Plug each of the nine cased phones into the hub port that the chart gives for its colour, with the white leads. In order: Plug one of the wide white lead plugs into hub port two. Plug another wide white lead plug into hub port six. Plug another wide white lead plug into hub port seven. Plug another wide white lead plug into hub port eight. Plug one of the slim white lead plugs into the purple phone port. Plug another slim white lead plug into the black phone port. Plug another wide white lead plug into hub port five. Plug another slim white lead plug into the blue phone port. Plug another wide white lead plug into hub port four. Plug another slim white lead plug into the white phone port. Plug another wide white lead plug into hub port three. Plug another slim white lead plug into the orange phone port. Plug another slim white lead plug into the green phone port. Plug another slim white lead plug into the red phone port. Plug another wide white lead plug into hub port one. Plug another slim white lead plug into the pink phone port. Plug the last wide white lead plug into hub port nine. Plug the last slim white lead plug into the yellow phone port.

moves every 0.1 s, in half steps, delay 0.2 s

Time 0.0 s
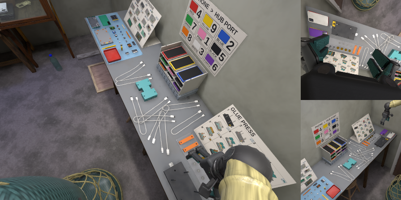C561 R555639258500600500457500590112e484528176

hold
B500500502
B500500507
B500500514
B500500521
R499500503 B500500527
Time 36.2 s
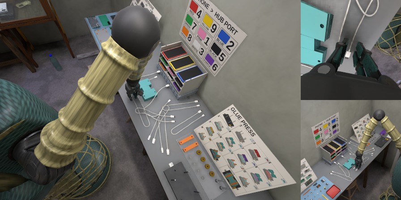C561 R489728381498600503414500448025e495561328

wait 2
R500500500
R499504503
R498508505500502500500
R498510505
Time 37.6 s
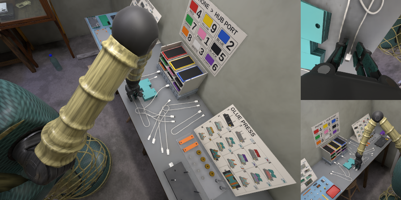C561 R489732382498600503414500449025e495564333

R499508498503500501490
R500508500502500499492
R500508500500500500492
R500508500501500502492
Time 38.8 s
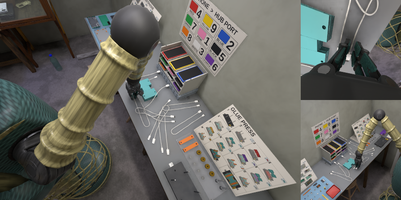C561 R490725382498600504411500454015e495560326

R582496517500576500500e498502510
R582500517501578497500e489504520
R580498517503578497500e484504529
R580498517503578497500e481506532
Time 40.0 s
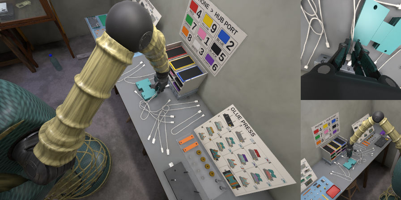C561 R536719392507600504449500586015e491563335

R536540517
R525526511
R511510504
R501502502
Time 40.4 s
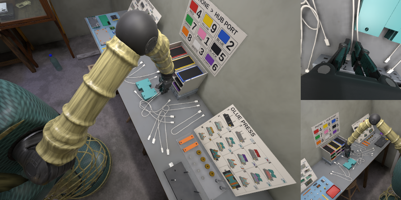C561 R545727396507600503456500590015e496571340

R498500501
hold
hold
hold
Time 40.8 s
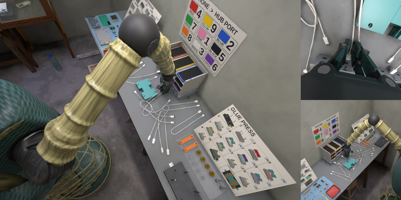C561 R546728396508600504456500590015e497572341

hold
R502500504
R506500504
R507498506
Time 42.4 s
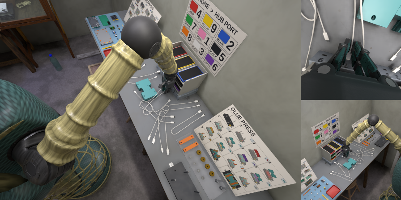C561 R549728398507600503456500590015e499575341

hold
R511496506
R506494504
R503494501
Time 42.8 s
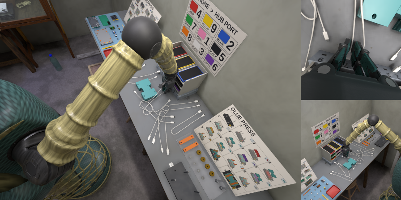C561 R549728398507600503456500590015e499575341

R497492499504500494500
hold
R501496502
R506500504
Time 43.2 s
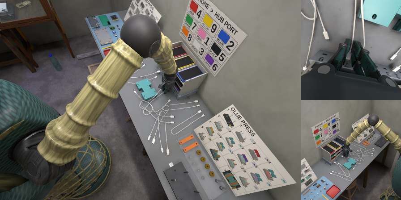C561 R549728398510599505456500590015e498574341

R509502505
R511500506
R514500507
hold
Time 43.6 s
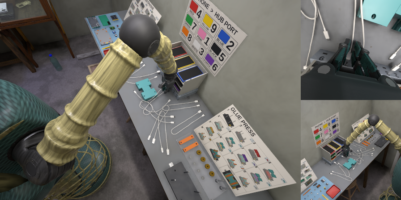C561 R549727398509599504456500590015e498573341

R514500507
hold
hold
R501492502
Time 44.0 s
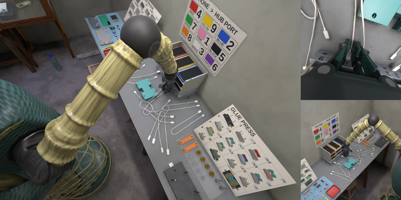C561 R550728398508600504456500590015e499574341

R491490495501500497500
R489498485500496500500
R489510474497490503500
R494516467496484506500
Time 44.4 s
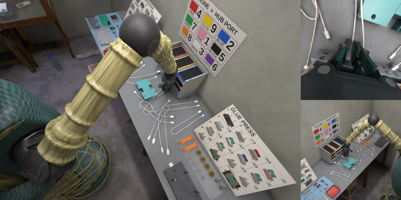C561 R549727397509599504455500590015e497572341

R498516466497482508500
R499516472497488508500
R499514483497494503500
R499508494498496501500
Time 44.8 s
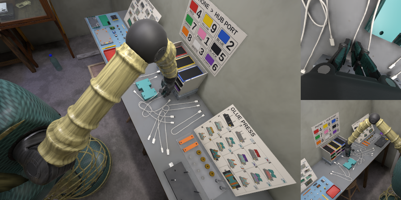C561 R548730392505600503447500585015e502573336

hold
hold
R499500498
hold
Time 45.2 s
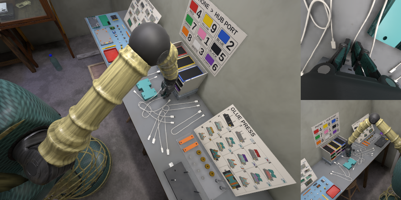C561 R548731390503600502444500583015e505574335

hold
R498500501500500500510
hold
hold
hold
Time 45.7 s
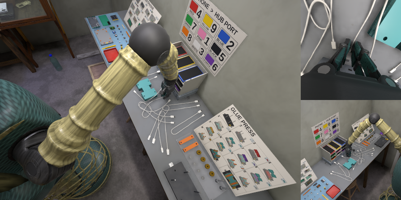C561 R548732389503600502444500583017e505574335

R498496496
R495492493
R492492492
R494496496500500500497
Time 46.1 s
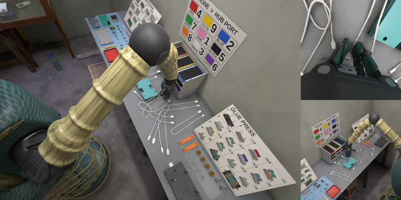C561 R547731389503600502444500583025e505574334

hold
hold
hold
R500498500
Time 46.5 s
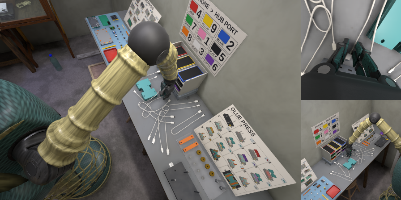C561 R546731388503600502444500583022e504573334

hold
hold
R500500500500502500500
R500502504502510499500
R497504508501516497500
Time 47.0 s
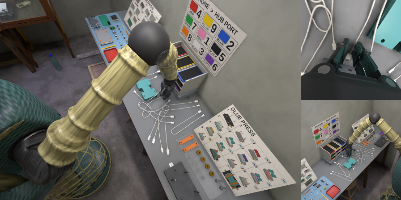C561 R547730388503600502444500583022e504573334

R496506506499512498500
R497506503
R500506500
R501506497
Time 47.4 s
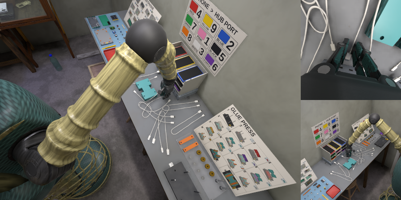C561 R546731389504600502451500587022e502573337

R499504498
hold
R499504498500500500478
hold
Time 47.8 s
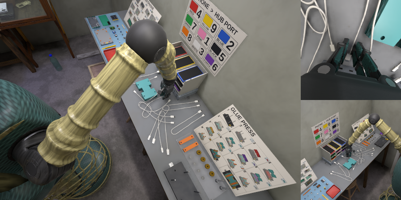C561 R546732389504600502451500587022e502574337

hold
R500504500
hold
hold
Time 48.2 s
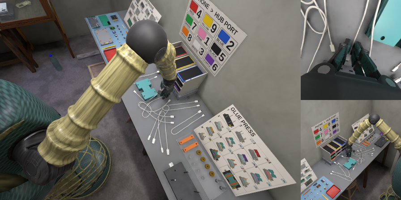C561 R546732389504600503451500587015e503574336

R499488503
R497474508
R496472521503502497500
R494482531504502494500
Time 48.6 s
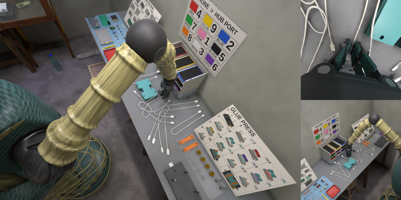C561 R546731390504600502451500587015e502573336

R496496530502502495500
R502506523500502496500
hold
R501502502502500499500
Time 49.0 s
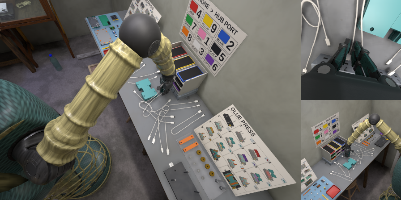C561 R546728395507600504453500588015e498572339

hold
hold
hold
R501500502
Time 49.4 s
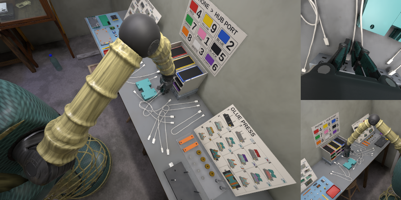C561 R546728396508600505453500588015e497572340

R504498505
R504498505
R503500503
R503500503
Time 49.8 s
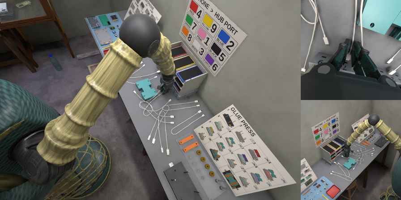C561 R547728397508600505453500588015e498573340

R505498502
R505498502
R505500502
R503500503
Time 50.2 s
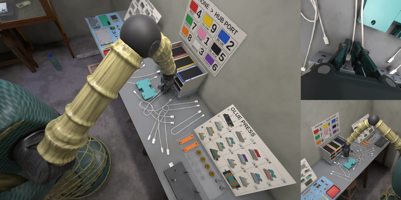C561 R548728397508600505453500588015e498573340

R503498503
hold
hold
hold
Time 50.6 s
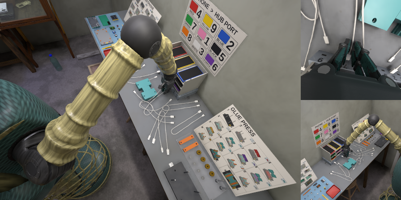C561 R548728397508600504453500588015e499574340

R503500501
R503500503
R506498504
R509498505
R511500506
R511500506501500497500
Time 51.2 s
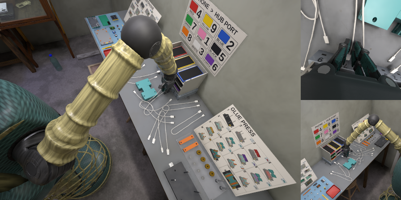C561 R549728398508600504453500588015e499574341

R512500508
R515500509
hold
R509498505
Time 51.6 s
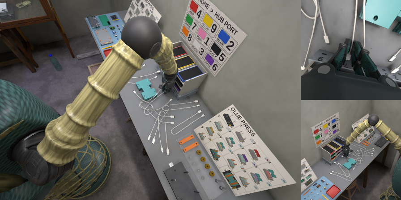C561 R549728398508600504453500588015e499574341

hold
hold
R503500501
R497500499
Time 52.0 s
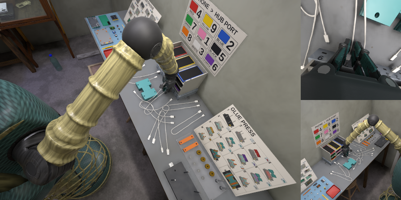C561 R550728398507600504453500588015e500575341

hold
hold
hold
hold
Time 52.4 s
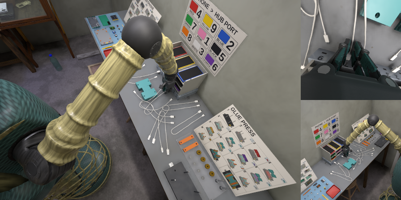C561 R550728398509600505453500588015e499574341

R497498499500500500510
hold
hold
hold
R493492499
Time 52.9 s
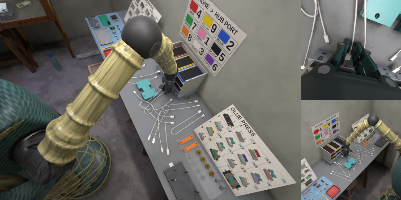C561 R550728398509600504453500588025e499574341

R482478495
R461462502500496500500
R436452519500492500500e462460493
R423458549498488501500
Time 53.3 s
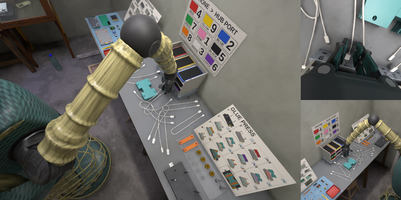C561 R548726398509600505453500588025e497572340

R425476579499484503500
R428492599497482503500
R430498605497480503500
R430496605499480503500
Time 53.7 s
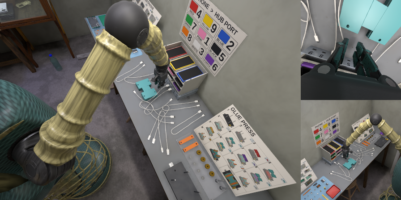C561 R535718405508600505447500585025e488566342

R430496605501480502500
R430498605499480503500
R430498605499480503500
R432502604499480503500
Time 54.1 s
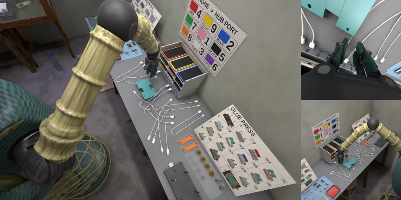C561 R518717430505600504434500575025e481572354

R433506601501482502500
R445522583501486502500
R463544555500490500500
R480550529500494500500
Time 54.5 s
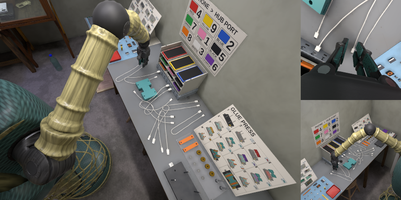C561 R504718452503600503423500564025e474580365

R493538510
R498520501
R500508500e510506498
hold
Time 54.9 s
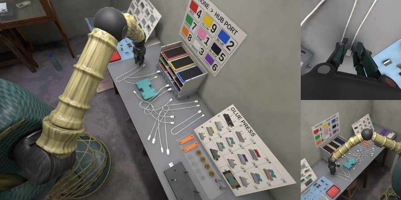C561 R498727460503600502420501560025e472589372

hold
hold
hold
hold
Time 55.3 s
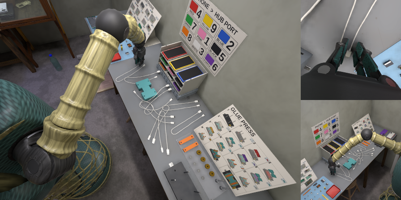C561 R498728460503600503420500560025e473590372

hold
R501500497
R501500497
hold
hold
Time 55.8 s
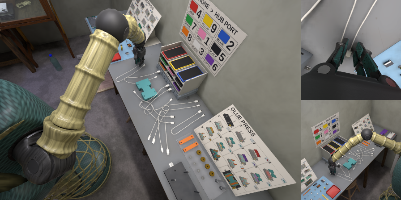C561 R498728460503600503420500560025e473590372

R499502498500504500500
R497504497502510499500
R495506498502512499500
R495508498
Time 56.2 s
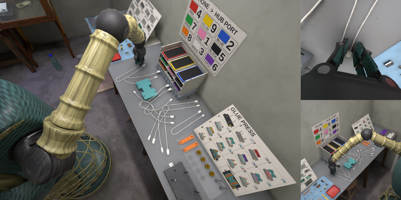C561 R498728460503600503421500561025e473590372

R497508499
R500508500
R500508500
R500508500
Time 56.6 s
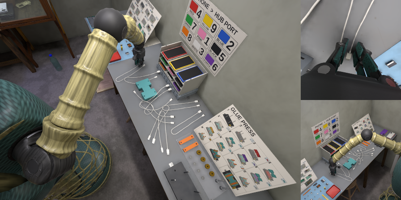C561 R498730460503600504424500565025e472590373

R500508500
R500508500
R500506500
R500506500
